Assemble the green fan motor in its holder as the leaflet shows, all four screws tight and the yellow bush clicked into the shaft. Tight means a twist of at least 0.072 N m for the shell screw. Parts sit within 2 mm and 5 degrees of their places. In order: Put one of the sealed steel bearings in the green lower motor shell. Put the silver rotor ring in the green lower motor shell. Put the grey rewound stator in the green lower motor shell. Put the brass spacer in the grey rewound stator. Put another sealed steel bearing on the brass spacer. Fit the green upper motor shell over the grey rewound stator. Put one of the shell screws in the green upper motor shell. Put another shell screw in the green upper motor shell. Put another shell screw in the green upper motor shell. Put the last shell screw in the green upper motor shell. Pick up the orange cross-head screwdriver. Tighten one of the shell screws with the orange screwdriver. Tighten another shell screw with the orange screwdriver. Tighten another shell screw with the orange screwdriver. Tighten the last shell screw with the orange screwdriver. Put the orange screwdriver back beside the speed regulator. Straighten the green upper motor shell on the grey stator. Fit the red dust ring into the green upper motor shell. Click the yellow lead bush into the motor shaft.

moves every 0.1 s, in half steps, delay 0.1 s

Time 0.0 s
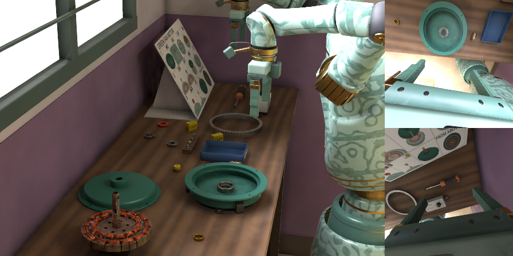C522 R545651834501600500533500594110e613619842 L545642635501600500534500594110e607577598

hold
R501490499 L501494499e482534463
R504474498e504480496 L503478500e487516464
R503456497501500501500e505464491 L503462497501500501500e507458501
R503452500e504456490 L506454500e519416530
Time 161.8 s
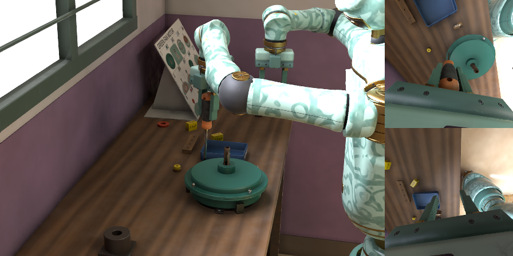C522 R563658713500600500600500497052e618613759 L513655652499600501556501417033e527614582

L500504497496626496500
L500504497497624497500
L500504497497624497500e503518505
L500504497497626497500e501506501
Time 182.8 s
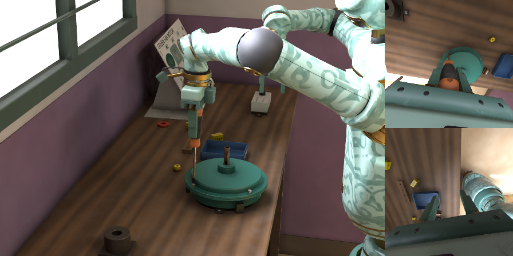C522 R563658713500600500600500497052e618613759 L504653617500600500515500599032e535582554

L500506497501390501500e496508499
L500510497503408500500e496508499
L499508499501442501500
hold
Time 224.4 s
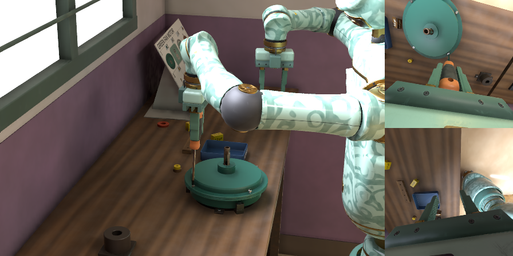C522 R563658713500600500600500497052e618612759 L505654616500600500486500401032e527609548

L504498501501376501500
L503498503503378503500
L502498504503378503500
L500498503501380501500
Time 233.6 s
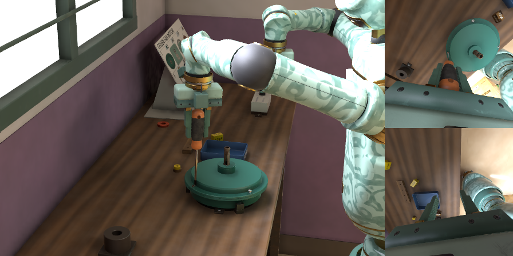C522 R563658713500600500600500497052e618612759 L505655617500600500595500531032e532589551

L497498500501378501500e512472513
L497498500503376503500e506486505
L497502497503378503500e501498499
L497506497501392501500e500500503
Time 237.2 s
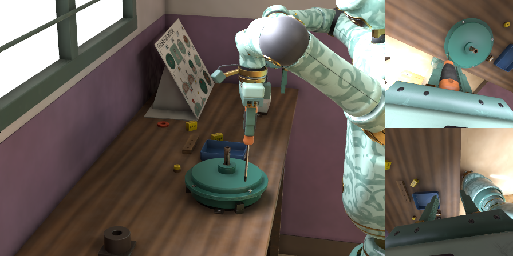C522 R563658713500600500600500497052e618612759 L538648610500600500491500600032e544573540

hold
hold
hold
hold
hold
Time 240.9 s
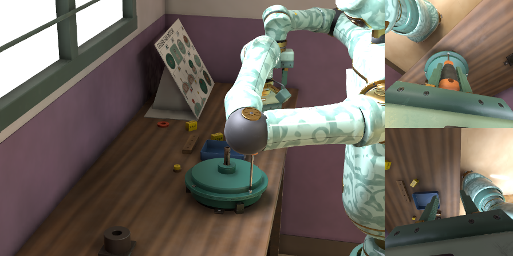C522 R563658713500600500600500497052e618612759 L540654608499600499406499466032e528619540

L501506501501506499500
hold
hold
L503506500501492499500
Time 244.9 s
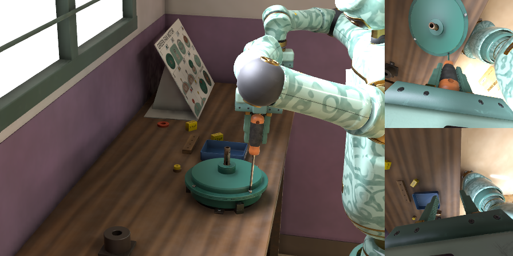C522 R563658713500600500600500497052e618613759 L541655609498600500599502486032e534593538

L505506494497626495500
L505506494497626495500
L502506494497626495500
L502506494497626495500
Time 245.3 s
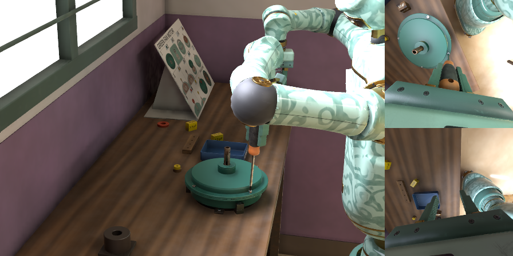C522 R563658713500600500600500497052e618613759 L541655608498600500550501413032e531603537

L501506496496626496500
L498506496496626496500
L497506497496624496500e492560512
L497506500497624497500
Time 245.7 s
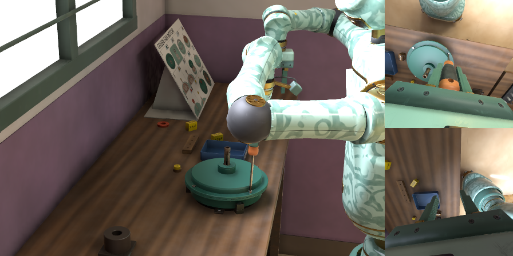C522 R563658713500600500600500497052e618613759 L541655608499600500463500407032e529612538

L497506500499624499500e498536509
L497506500499618499500e500518500
L499506501500578497500
hold
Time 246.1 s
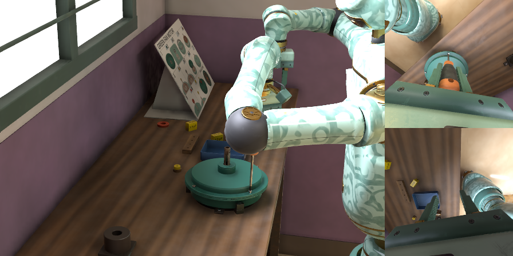C522 R563658713500600500600500497052e618612759 L540655607499600499406499465032e528619540

hold
hold
L503498500503452500500
L504492498503402500500
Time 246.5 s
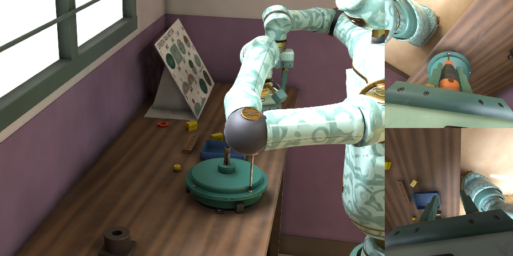C522 R563658713500600500600500497052e618612759 L540655608500600499406499467032e528619540

L505492497503380500500
L505492497501378501500
L504496498501380501500
L506498500503378503500
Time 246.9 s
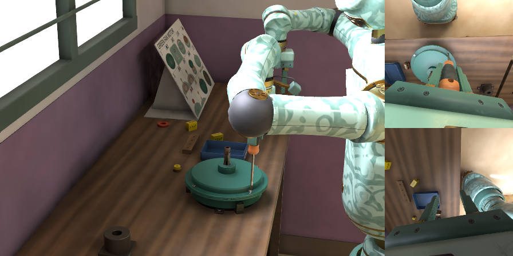C522 R563658713500600500600500497052e618612759 L541654607500600499465499406032e530609537

L504498501503378503500e510460495
L506498502503378500500
L504498504503378500500
L502498504501376501500
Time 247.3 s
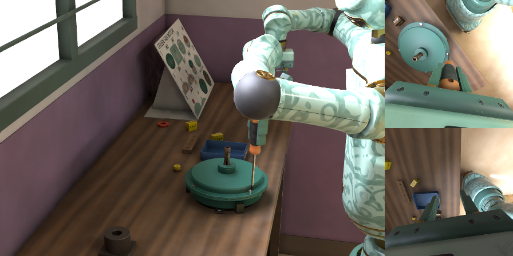C522 R563658713500600500600500497052e618612759 L542654608500600500551500414032e532600537

L502498504501378501500
L500498503503380500500
L499498504503380500500
L497498503501376501500
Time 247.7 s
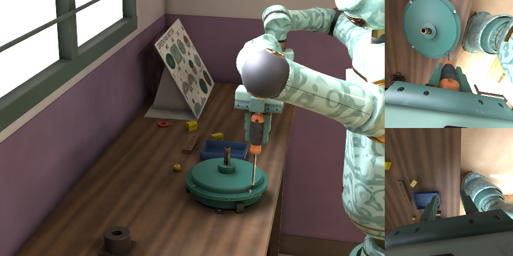C522 R563658713500600500600500497052e618612759 L542654609500600500599500486032e535589538

L497498503501378501500
L496496502501378501500
L494498500503378503500
L496498499503378503500
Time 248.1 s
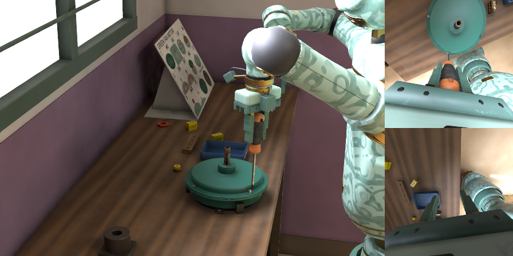C522 R563658713500600500600500497052e618612759 L541654610500600500572500569032e540579540

L497498497504376501500e525464511
L497500497503380500500e512484505
L497508497501392501500e502496504
L497512497501410501500e496504502
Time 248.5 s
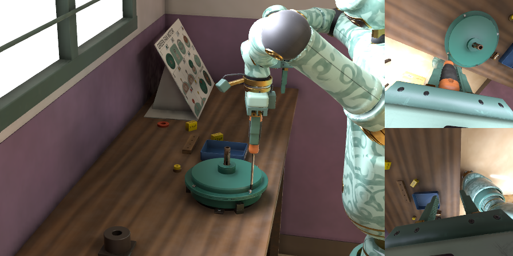C522 R563658713500600500600500497052e618612759 L540654610500600500493500600032e544572543

L499510499501440501500e496506499
L499510499501478501500
L500510500500532500500
L503506503501578499500
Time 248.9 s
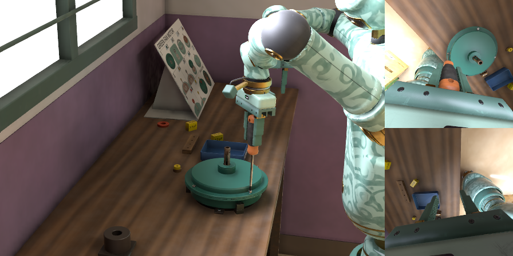C522 R563658713500600500600500497052e618613759 L539655609500600500461500592032e544572543

L506506502500608497500
L507506504500620497500
L509506502500626497500
L509506502498626496500
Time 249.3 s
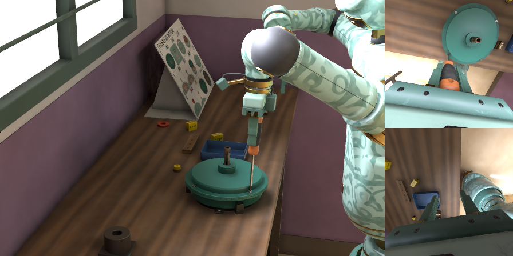C522 R563658713500600500600500497052e618613759 L540655610499600499536501593032e540579541

L508506500500626494500
L508506500500624494500
L508506497500624494500
L508506497498626493500
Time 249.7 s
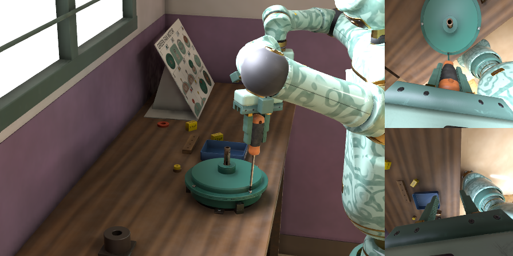C522 R563658713500600500600500497052e618613759 L541655609498600500596502529032e535589539

L507506495497624495500
L507506495497626495500
L505506494497626495500
L504506493497624495500
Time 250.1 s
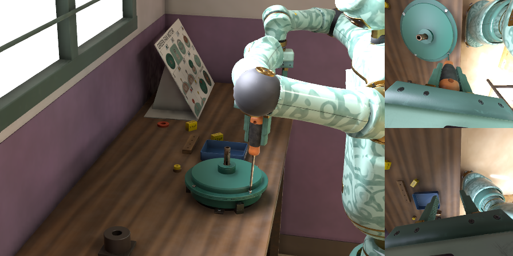C522 R563658713500600500600500497052e618613759 L541655609498600500582502443032e532598538

L502506494497626495500
L502506494496626496500
L500506494496626496500
L498506496496626496500
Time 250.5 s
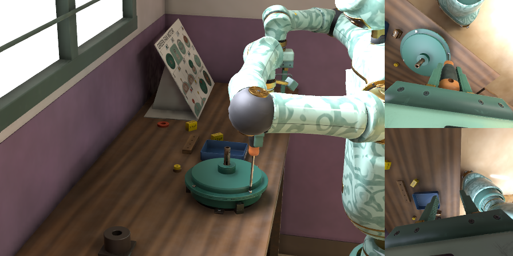C522 R563658713500600500600500497052e618613759 L541655608498600500507501400032e530608537

L497506497496626496500e494556510
L497506500497626497500
L497506500497626497500e496540510
L497506500499616499500e499522501
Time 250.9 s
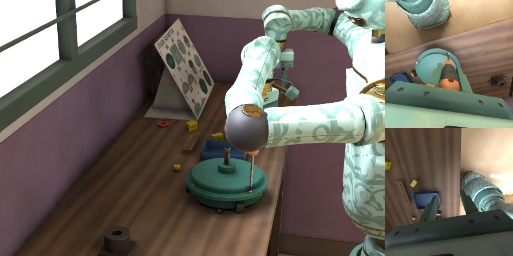C522 R563658713500600500600500497052e618612759 L540655608499600499426499433032e529618539

L499506501500574497500
L499506501501532499500
hold
hold
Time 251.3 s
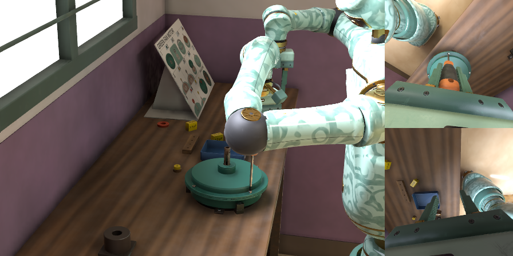C522 R563658713500600500600500497052e618612759 L540655608500600499404499470032e528620540

L501498499503452500500
L503492497503402500500
L505490497503380500500
L507492498501378501500
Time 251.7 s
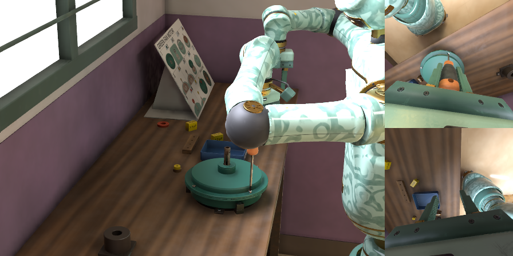C522 R563658713500600500600500497052e618612759 L540654607500600500427500431032e529615538

L506498500501378501500
L506498500501376501500
L504498501501378501500e510456498
L506498502501380501500
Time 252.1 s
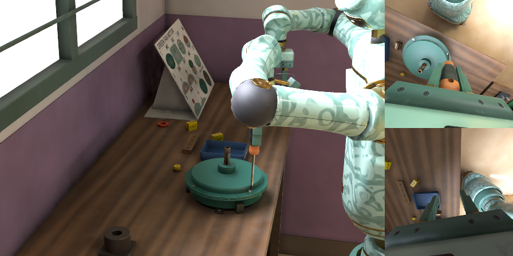C522 R563658713500600500600500497052e618612759 L541654608500600500509500400032e531604537

L504498504503378500500
L502498504504376501500
L502498504501378501500
L500498506501378501500
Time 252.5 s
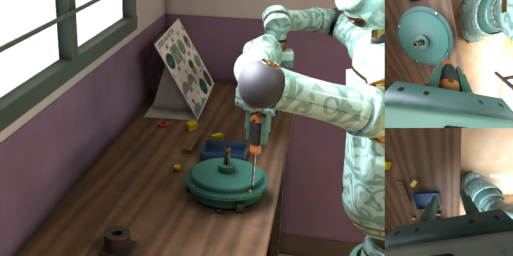C522 R563658713500600500600500497052e618612759 L542654609500600500584500445032e534594537

L499498504501380501500
L497498503503380500500
L496498502503376500500
L496498502501378501500
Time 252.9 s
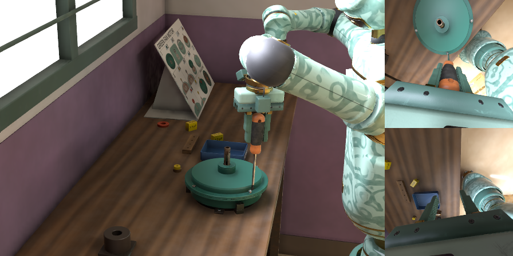C522 R563658713500600500600500497052e618612759 L541654610500600500595500531032e538584539

L496498502501378501500
L496498499503378503500
L494498498503378503500e525462511
L496500496501378501500e510484506
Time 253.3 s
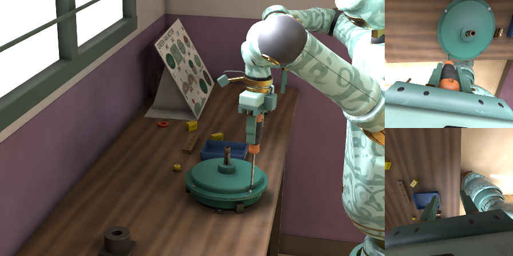C522 R563658713500600500600500497052e618612759 L540654610500600500535500594032e543574542

L497506497503392500500e502498504
L497512497503410500500e496506499
L500508500501442501500e496506499
hold
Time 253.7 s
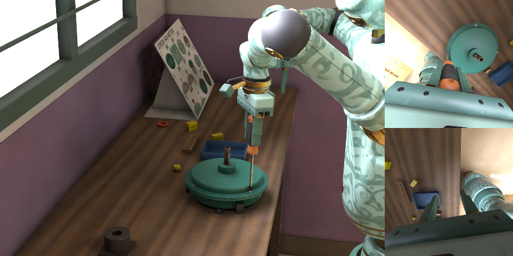C522 R563658713500600500600500497052e618612759 L539655609500600500464500593032e544571543

L501506501501530499500
L503506503501578499500
L506506502501608499500
L507506504500622497500
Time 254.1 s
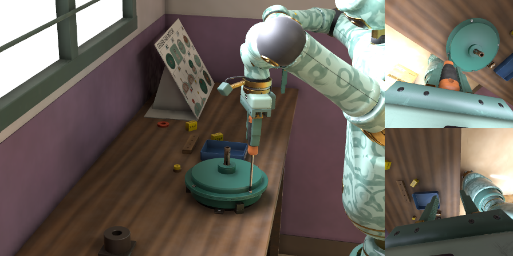C522 R563658713500600500600500497052e618613759 L540655610499600499493501600032e542575542

L507506504500626497500
L509506502498626496500
L508506500500624494500
L508506500500626494500
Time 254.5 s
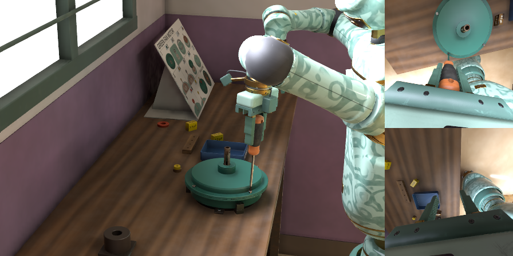C522 R563658713500600500600500497052e618613759 L541655610498600499573502568032e537584540

L508506497500626494500
L508506497500626494500
L508506497498626493500
L507506495497626495500
